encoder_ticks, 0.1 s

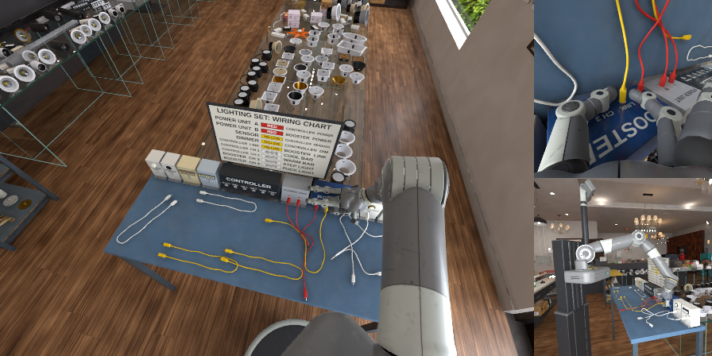R joints -38 70 -16 82 -94 -64 49, 524 408 54, -28 50 -82, -49 67 57, 22, tips 0 -24 176, 30 125 157, 0 21 178, -30 125 157. Torso joints 929. Base. Head 48 54. Camera -11 211 969, 39 44 -81, 75 -67 0
1619,2840,1866,2982,984,1321,2607,22,0,-24,176,30,125,157,0,21,178,-30,125,157,929,0,0,2048,2597,2663

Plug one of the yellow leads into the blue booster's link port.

1619,2839,1866,2982,982,1318,2609,22,0,-24,176,30,126,156,0,21,178,-30,125,156,929,0,0,2048,2597,2663
